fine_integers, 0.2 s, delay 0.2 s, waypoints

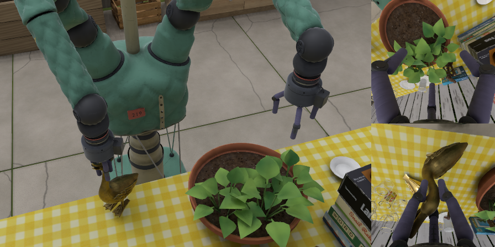R 503 -198 236, 0 0 -100, -61 79 0, 23. L 605 310 377, 0 0 -100, 0 100 0, 102. Camera 1208 -186 1092, -68 22 -70, 30 95 0
50323,-19754,23566,10168,-29714,-4,2329,60497,31006,37712,-2,-31401,-2,10200

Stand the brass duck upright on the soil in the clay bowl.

50387,-19707,30988,9945,-29811,12,0,60496,30993,37694,0,-31412,-4,10200
